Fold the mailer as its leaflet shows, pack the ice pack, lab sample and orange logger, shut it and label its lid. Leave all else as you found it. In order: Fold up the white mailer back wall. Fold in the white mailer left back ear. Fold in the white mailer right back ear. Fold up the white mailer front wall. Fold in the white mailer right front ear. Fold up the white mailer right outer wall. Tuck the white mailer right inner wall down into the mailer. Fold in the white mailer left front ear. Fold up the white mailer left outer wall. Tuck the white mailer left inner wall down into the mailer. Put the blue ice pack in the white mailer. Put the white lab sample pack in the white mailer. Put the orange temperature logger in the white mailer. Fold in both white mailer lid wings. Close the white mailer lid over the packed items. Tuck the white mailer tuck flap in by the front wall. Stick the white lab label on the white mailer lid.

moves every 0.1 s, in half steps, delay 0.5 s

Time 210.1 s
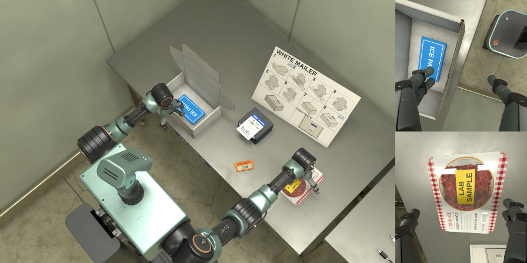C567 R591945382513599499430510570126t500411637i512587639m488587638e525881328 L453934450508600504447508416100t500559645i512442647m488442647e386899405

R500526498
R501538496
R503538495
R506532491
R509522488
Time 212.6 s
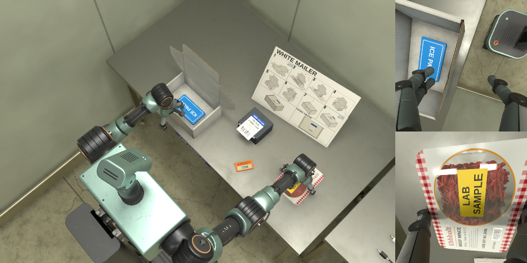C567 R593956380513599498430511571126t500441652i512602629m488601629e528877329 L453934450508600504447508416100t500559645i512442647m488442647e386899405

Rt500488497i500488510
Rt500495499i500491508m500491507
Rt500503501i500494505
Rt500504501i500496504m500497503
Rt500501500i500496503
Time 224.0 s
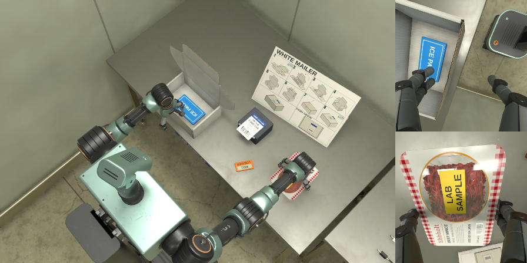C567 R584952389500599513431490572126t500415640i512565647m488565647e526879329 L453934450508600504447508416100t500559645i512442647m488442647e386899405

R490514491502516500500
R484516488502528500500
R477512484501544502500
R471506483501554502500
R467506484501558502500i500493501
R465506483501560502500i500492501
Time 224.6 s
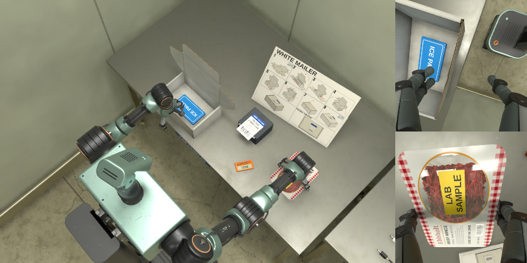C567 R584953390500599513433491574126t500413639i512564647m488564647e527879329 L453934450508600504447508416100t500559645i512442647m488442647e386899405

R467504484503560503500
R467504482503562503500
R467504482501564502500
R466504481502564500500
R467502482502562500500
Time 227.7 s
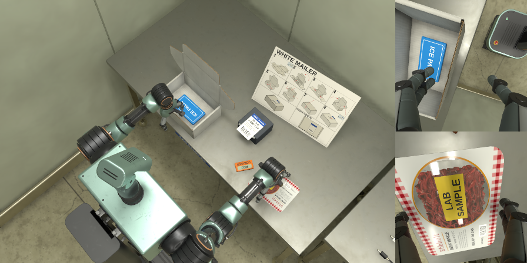C567 R563956378513599500573490568126t500404631i512579644m488580644e500897321 L453934450508600504447508416100t500559645i512442647m488442647e386899405

R521434522496464499500 L554482505510566509500t500504500i500495500m500494500
R527452532492446498500 L552492505510570509500t500503499
R531472534490434498500 L547494503508572508500
R529486532493428496500 L540494504509572506500
R528490530493426496500 L538496503511572507500
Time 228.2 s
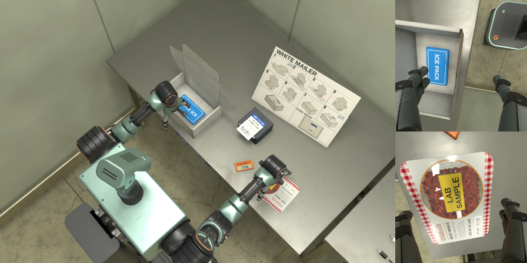C567 R564948378514599500571490569126t500406634i512580644m488580644e500897321 L459929451507600504429508430124t500572646i512430647m488431647e393901405

R524492527493426496500 L534496502511572507500
R521494524493426496500 L531496501509572506500
R519496521491426496500 L528498503508572508500
R516496518491426496500 L526498502510572509500
R515496516493426496500 L520498501511572507500
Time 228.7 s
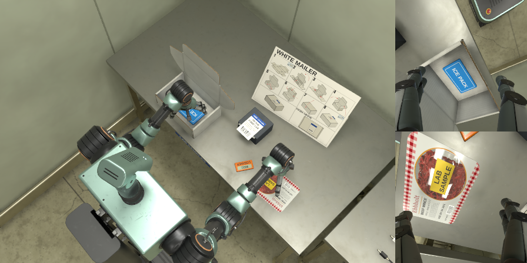C567 R572939387515599502522495597126t500406634i512580644m488580644e507891329 L472928453505599509401506490126t500575645i512426647m488426647e413902400

R513498514492430498500 L516498500509568506500
R508496508495458497500 L509498498505542503500
hold
R497498497500498500500 L499498498500502500500
hold
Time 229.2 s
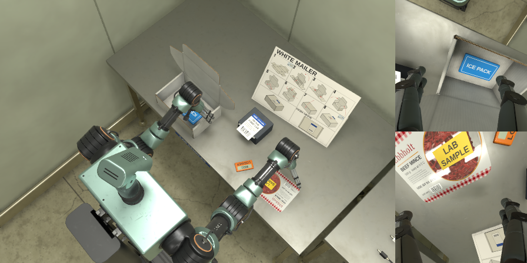C567 R577938394516599504454504589126t500406634i512580644m488580644e513885333 L481927454505599514416497554126t500576645i512426647m488426647e422901397

R499498498
hold
Rt500503502i500499500m500499500
Rt500509506i500497501m500497501
Rt500515509i500495502m500495502
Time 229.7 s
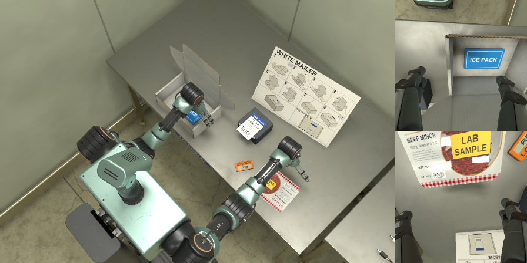C567 R579938396516599505433507574126t500406634i512580644m488580644e515883334 L482927454507599515433493574126t500576645i512426647m488426647e424901396

Rt500516509i500495502m500495502
hold
Rt500506503i500498501
hold
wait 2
B497494501
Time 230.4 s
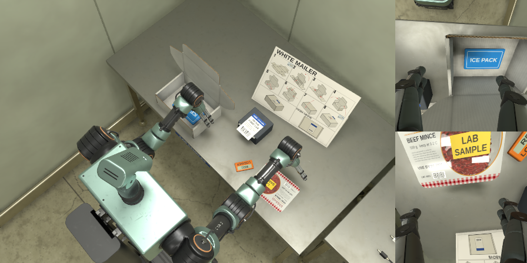C567 R579938396516599505433507574126t500419642i512576645m488576646e515883334 L482927454507599515433493574126t500576645i512426647m488426647e424901396

B493484503
B487472505
B483461507
R503498486502500500500 B479452508
B476446509
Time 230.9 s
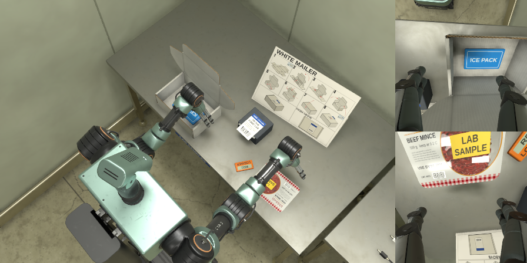C567 R579938396516599505433507574126t500425645i512574646m488574646e515883334 L482927454507599515433493574126t500576645i512426647m488426647e424901396

R501498496 B475444510
B474442511
B474443511
B477449509
B479452508
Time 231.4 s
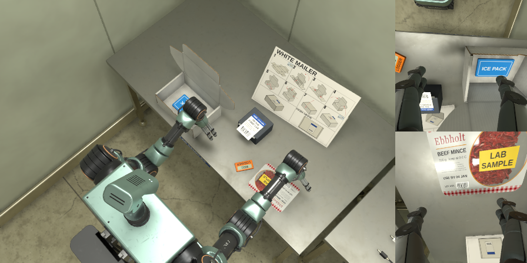C567 R584938379516599506431507572126t500425645i512574646m488574646e521883318 L486927435507599515431493572126t500576645i512426647m488426647e428901378

B482460507
B486470506
B492481503
hold
hold
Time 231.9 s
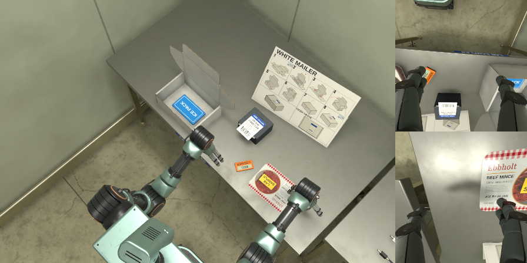C567 R592938353516599507428506570126t500425645i512574646m488574646e532883290 L492927406506599516428493569126t500576645i512426647m488426647e437901347

hold
hold
hold
hold
hold
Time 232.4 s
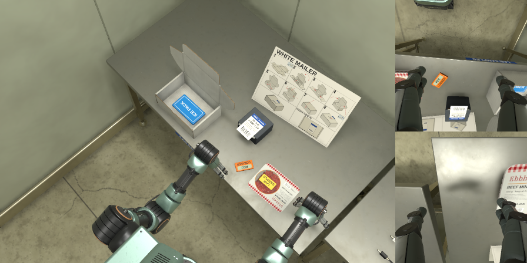C567 R596938343515599507428506569126t500425645i512574646m488574646e537883278 L496927395506599516427493568126t500576645i512426647m488426647e441901332

hold
hold
hold
R499500498 L542508513
R499504496 L584518527
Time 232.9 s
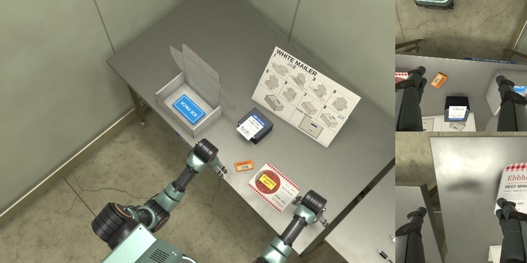C567 R596938344516599507428507569126t500425645i512574646m488574646e537883278 L495927395506599516427493569126t500576645i512426647m488426647e441901333

R503512497 L605526534
R504514499 L600534535
R502512499 L589540532
R499512498500498500500 L574544527
R499516496 L557548518502498499500
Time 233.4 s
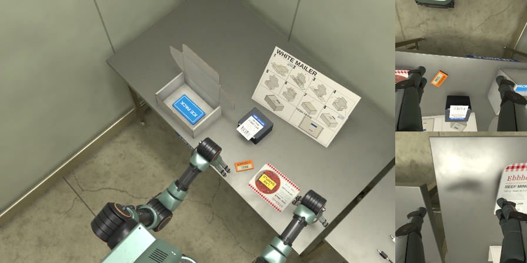C567 R596938344516599507428507569126t500425645i512574646m488574646e537883278 L501929398506599516427494569126t500576645i512426647m488426647e444900333

R499520496 L539550510
R498526500 L524548502
R498530501 L511540499
R495532503 L503532497
R493532502 L499530496
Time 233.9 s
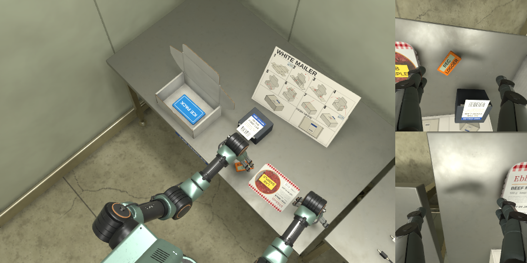C567 R597943344515599507427507568126t500425645i512574646m488574646e538883278 L525940406505599515427493568126t500576645i512426647m488426647e462888342

R494520500
R496506499 L497502497
hold
L499498498
hold
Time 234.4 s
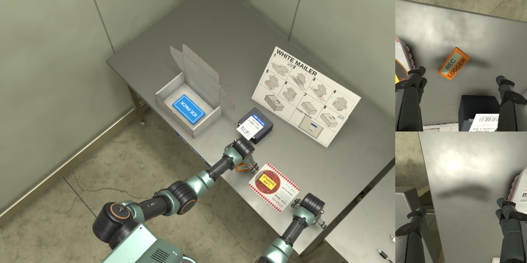C567 R597951345515599507427507568126t500425645i512574646m488574646e539882278 L530952407505599516427493568126t500576645i512426647m488426647e467882345

hold
R492498500 L503498495500502500500
R486498505500502500500 L509496490
R486498507 L509496488
R490496506 L507498489
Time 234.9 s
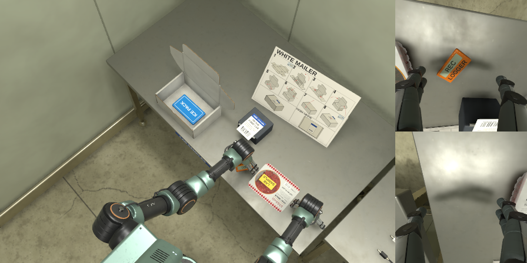C567 R596953345515599507427507568126t500425645i512574646m488574646e539881279 L530953407505599516427493568126t500576645i512426647m488426647e467882345

R490496506i500501500 L507498489i500499499
R490498506i500503499m500503499 L506498491i500497498m500496498
R491498504m500505499 L506498491
Ri500506498m500506498 Li500494498m500493497
Rm500507498 Li500493498m500492497
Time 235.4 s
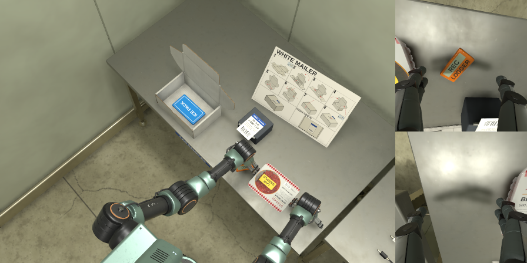C567 R594953346516599507428507569126t500425645i512572647m488572647e538881279 L532953405505599516427493568126t500576645i512428648m488429648e468881345

Ri500507497m500507497 Li500492497m500491496
R491498502i500507497m500507497
Ri500507497m500507496 Li500493497m500491496
Ri500508497m500508496 Li500493497m500491496
R493496502 L504494493m500490496
R493492502i500508496m500509496 L504490493
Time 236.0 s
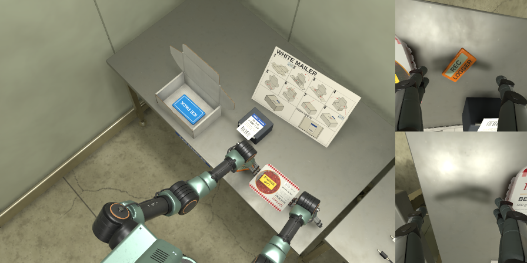C567 R594953347516599506428507569126t500425645i512571648m488571648e538881280 L533953405505599516427492568126t500575645i512428647m488429647e469881345

R494486500 L504484493m500490496
R493480502m500509496 L502480490i500493497
R491478502i500508497 L502476490
R491474502m500509496 L504474493
R493474504 L504474493m500490496
R493476504m500509496 L504476493
R493482504i500508496m500510496
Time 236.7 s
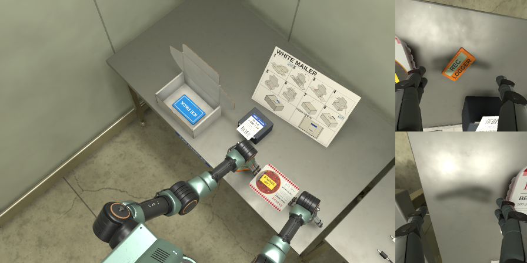C567 R594952347516599506428508569126t500425645i512573647m488573647e537881280 L532952405505598517427492568126t500576645i512426647m488427647e469881344

Li500493496
L504494491
Ri500508496
R491492504 L504492491m500490495
R491480502 L504480491
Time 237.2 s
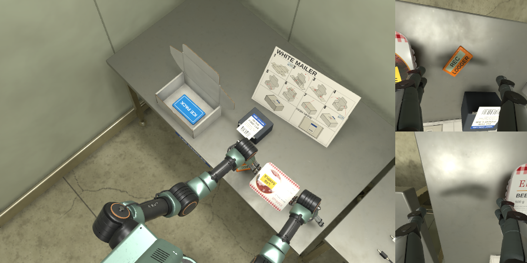C567 R594947347516599506428508569126t500425645i512573647m488573647e536882279 L532947405505598517427492568126t500576645i512426647m488426647e468882343

R489466501 L502466490
R487452501 L501452488
R486442499i500509497 L498442485i500492497
R484434496i500509497 L498432485m500490494
R484430496 L498432485m500489494
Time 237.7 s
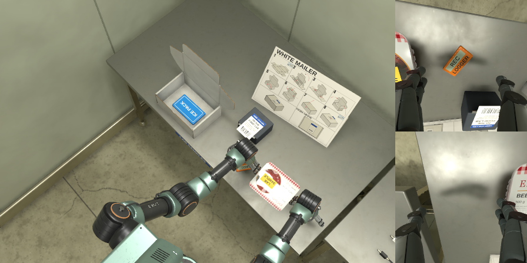C567 R594947347516599505428508569126t500425645i512574646m488574647e536882279 L532947405504598517427491568126t500576645i512427646m488427647e468882343

R484436496 L498436485
R486444497 L498444485
R491460496i500503498m500503498 L496460491i500498499m500497499
R497474495500500500500i500495501m500495502 L497476495i500504502m500506503
R499488498i500493502m500493503 L499488498i500506502m500508504
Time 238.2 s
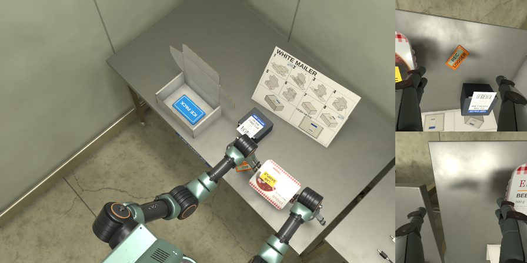C567 R592934345516598506428508569126t500425645i512574647m488574647e534884279 L531934404505598517427491568126t500576645i512427647m488427647e468884341

Ri500495502 L498494500i500505502
Lm500504502
Lm500502501
hold
hold
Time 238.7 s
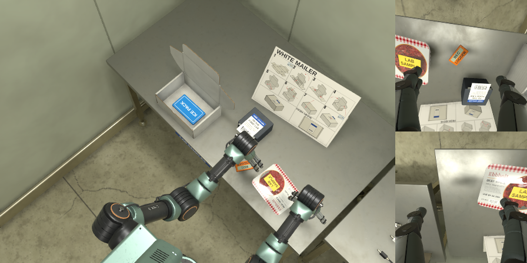C567 R590923345516599507428507569126t500425645i512577645m488578645e533883280 L531923401506599516427493568126t500576645i512422645m488421644e469884340

hold
R493516480500508506500 L501516511497508495500
R487536462501518513500 L507536522494518490500
R484546455502520515500 L508544527495520488500
R484546457502520517500 L510544527495520488500
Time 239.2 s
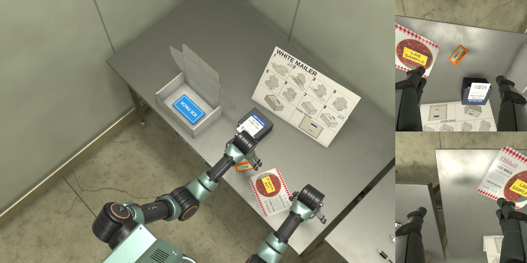C567 R590923345516599507427507569126t500425645i512574646m488575646e533883280 L530923401506599516427493568126t500575645i512426646m488426646e469883340

R484550457502520517500 L510550525495520488500
R483554459502520517500 L511554523495520488500
R484564465501518513500 L510562519497518489500
R488570474501514511500 L507568514498514491500
R491562487 L503562505
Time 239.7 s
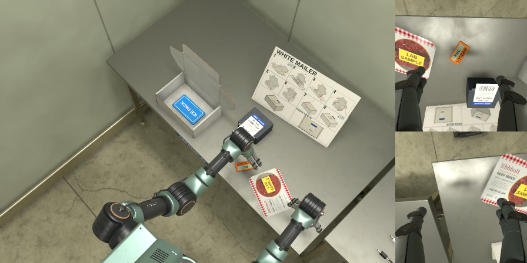C567 R588931337508600506436500577126t500425645i512574647m488575646e533888275 L532931406513598511436500577126t500575645i512426646m488426646e467883344

R494550499 L501548496500502498500
R492542508 L503542486
R490536514 L506536483
R492520516500496500500 L503520478500496502500
R497504520500492500500 L498502477497494503500
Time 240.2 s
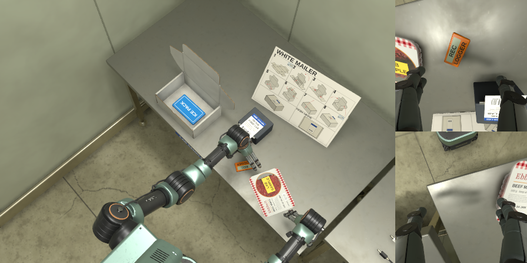C567 R584948329496600507449491586126t500425645i512574647m488575646e533893265 L536948412523597504449508586126t500575645i512426646m488426646e466878353

R505498522500488500500 L488498472494490507500
R508496525500486500500 L482496475493486511500
R513496524500482500500 L478498474491482512500i500497499
R513496524502480500500m500506498 L480498474489482512500i500494498
R511496523502482499500m500508497 L482498475491484512500
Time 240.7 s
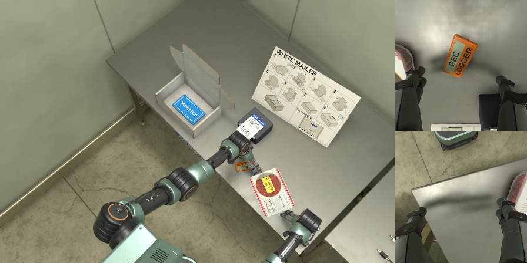C567 R582958332495600507448491585126t500425645i512574647m488574647e533893267 L537958408522597504448509585126t500575645i512426646m488426646e469873355

R509496521500484498500m500509496 L483498475491486510500i500491497
R507496520500484500500m500510495 L483498475492486508500i500491496
R505496520500486500500i500502499m500511495 L485496476492486508500i500490495
R499496514500490500500m500513495 L492496482i500489495m500498499
Ri500502499m500514494
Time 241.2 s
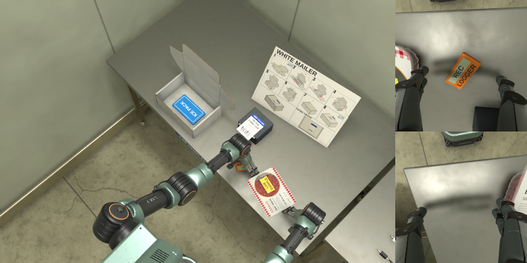C567 R586958338494600506436491576126t500425645i512573647m488568649e539886273 L532958403513599499436509576126t500575645i512431649m488427647e468877352

Rm500514494 Li500487494
Ri500502499m500514494 Li500487494
R491496504502498499500m500515493 L502494490500498500500i500486494m500498500
R498496510507492496500m500515493 L498494483500492500500i500486494
R501496519510486492500m500515493 L492494475500484500500i500486493
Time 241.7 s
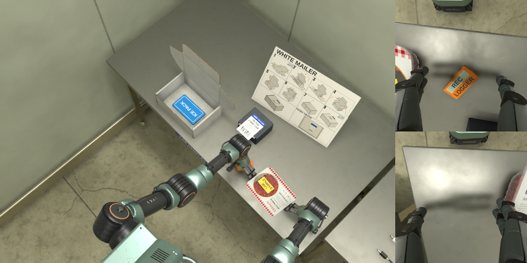C567 R590958342494600505428492568126t500425645i512573647m488569648e544878279 L528958400506600494428509569126t500575645i512431648m488427647e467878351

R505496522513482491500i500501500m500515493 L489496470498482500500i500486493
R504496524515480491500m500516492 L489496470499482498500i500485493m500501500
R506496524515480491500 L491494471500482498500
R507494520512482493500i500499500m500516492 L490494475500484500500i500485493m500501500
R508494502505492497500m500517492 L492494492500492498500i500485493
R504494483500504502500 L495492513500504498500i500486493
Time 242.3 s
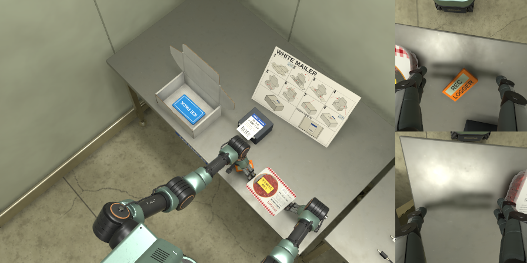C567 R591958343497600509424492565126t500425645i512575646m488571648e544878278 L526958398506600495424508565126t500575645i512429648m488425647e465882348

R492494473494514507500 L505494522500514498500
R478494472489520510500m500507495 L519494523503520497500i500493496
R473494475487520509500m500504497 L524494520503520497500i500496497
R475494477490518508500m500503498 L525494516503518497500i500497498
R480494489495510505500m500503499 L519496505i500498498
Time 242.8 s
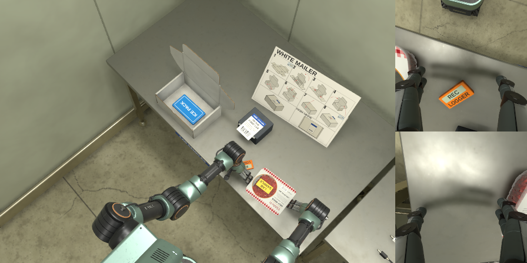C567 R595958348502598517416492553126t500425645i512574646m488576646e545878278 L522958394507600496417508554126t500576645i512424646m488426647e460889342

R484496500m500502499 L512496493i500497499
R486496507m500502499 L509494488i500497499
R488496507m500503498 L509496488500500500500
R488496505m500505498 Li500494497
R489498503i500501500 L506496491
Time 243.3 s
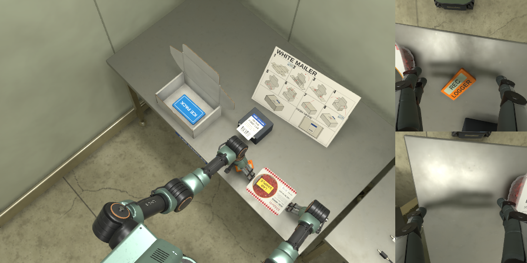C567 R592958341497600509426492567126t500425645i512574646m488580643e543881276 L527958400508600496427509567126t500576645i512421644m488426647e464882348

Lm500498499
Ri500503499m500508497
Lm500496498
R491498502500500500500i500503499 Li500491496
Ri500504499m500508496 Lm500495498
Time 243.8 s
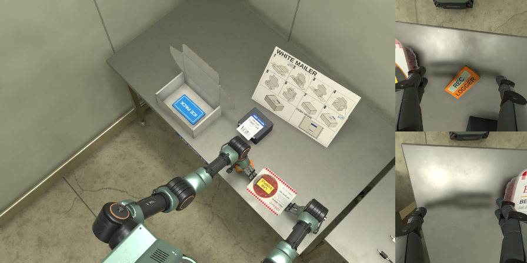C567 R590957342496600508427492568126t500425645i512572647m488573647e542881277 L529958399508600497428508569126t500576645i512427647m488428647e466881348

Li500490496
R491494502m500509496 L504494491m500494498
R491492502501500502500i500504498 L504490491499500498500i500490495
R491488502 L504488491
R491484502503498503500m500510495 L504486491497500495500m500494497
R491484504505498503500 L504482491
R491484504505500505500i500506497 L504482491495500495500
R493484504505500505500m500511495 L504484491
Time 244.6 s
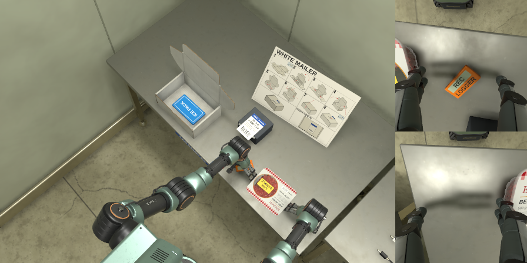C567 R589957342496600508428492569126t500425645i512573648m488573647e542881277 L529958399508600497428508568126t500575645i512427647m488427647e466881348

R493486504m500512494 L504486493497498495500m500493497
Ri500507496 Li500490495
R491492504i500508496m500512494 L504492493499500498500
Ri500508497 Lm500493497
hold
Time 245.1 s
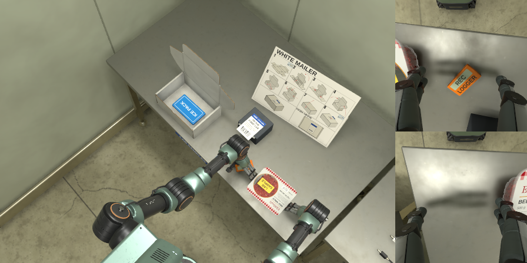C567 R589955342493599510428488568126t500425645i512572648m488572647e542882276 L529955399511599494428512568126t500575645i512427647m488427647e465882348

Rm500512495 Li500489496
R491492504 Lm500493497
R491486504504498501500 L504488491
R491478504 L504478491499500498500m500493497
R491470504503500503500m500510495 L505468489497500497500m500493497
R489462503 L504460491
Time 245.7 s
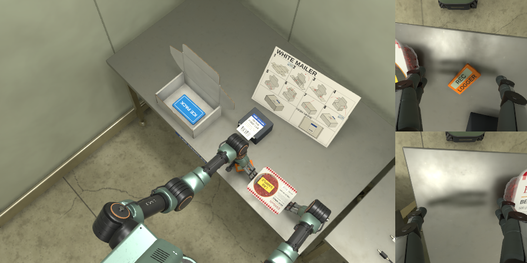C567 R589954342493599511428487568126t500425645i512574647m488574646e542882275 L529954399512599493428513568126t500575645i512427646m488427647e464883348

R487452503503500503500 L502454490497500497500i500492495
R487446501503498503500m500509495 L501448488m500493497
R485444500503498503500 L501444486499500498500i500492496
R486444499 L501444486499500498500i500492496
R485446500i500505497 L500446485
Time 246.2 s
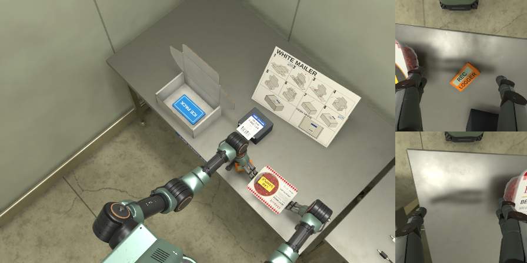C567 R589950342492599512428486568126t500425645i512575647m488575647e542883274 L529950398513599492428515568126t500576645i512424647m488426647e463883348

R485450500501500502500 L499448487499500498500
R487458501 L501456488
R487464501 L503464488
R489474501i500507497 L502474490
R489482501 L502482490m500492496
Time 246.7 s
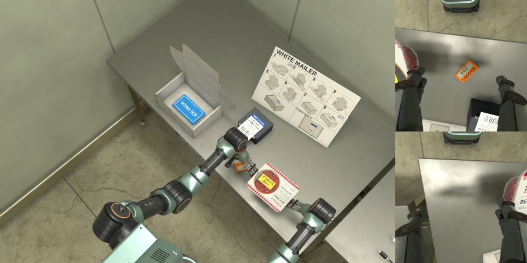C567 R588937341491599514428484568126t500425645i512574647m488574647e541885273 L528938397514599491428516568126t500576645i512426647m488426647e462885347

Rm500511495
R491492504i500507497 L504492493
Ri500508497
hold
hold
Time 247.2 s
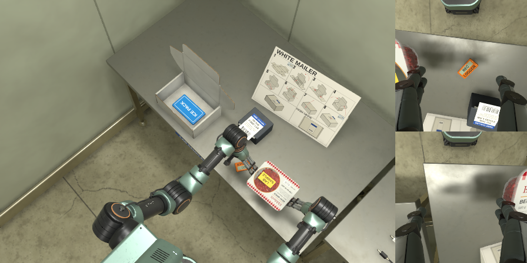C567 R587929340490599514429483568126t500425645i512573647m488573647e540885273 L527929396515599491428517568126t500576645i512426647m488426647e462885346

Li500490496m500491496 B500501500
B500502500
B500504500
L504494493 B500505499
B500507499
Li500493496 B501508500
Ri500506497 B501509500
B500509499
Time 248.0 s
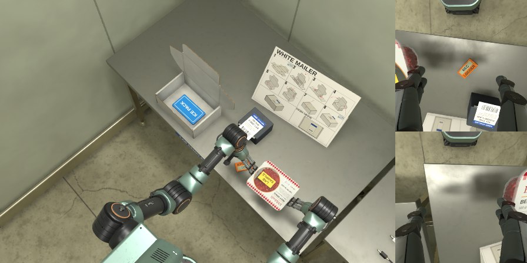C567 R587929340490599514429483568126t500425645i512574647m488574646e540885273 L527929397514599491428517568126t500576645i512425647m488426647e462885346

B500510499
B501510499
Ri500506498 B501511499
B500510500
Rm500509496 B500509500
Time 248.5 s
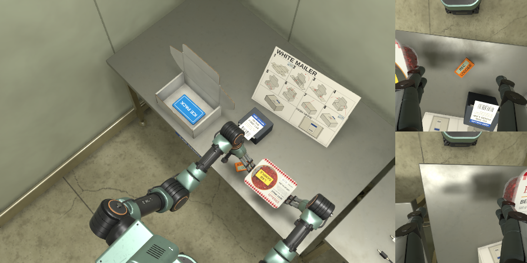C567 R584929343490599514429483568126t500425645i512574647m488574646e538885276 L524929399514599491428517568126t500576645i512426647m488426647e459885349

B500508499
Ri500505497 B500508499
B500506500
Rm500510495 B501505500
Lm500491495 B501503500
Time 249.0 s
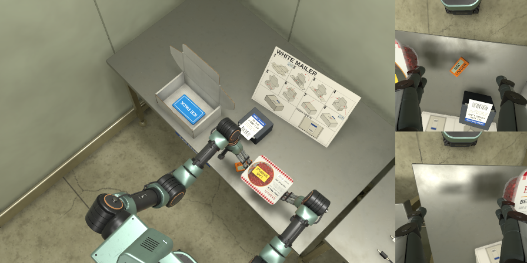C567 R581929346490599514429483568126t500425645i512575647m488574647e534885279 L521929403514599491428517568126t500576645i512426647m488426647e456885353

hold
Li500493496 B500501500
Rm500511495 B500502500
Ri500508497 B500503499
Ri500508496 Lm500490496 B500504499
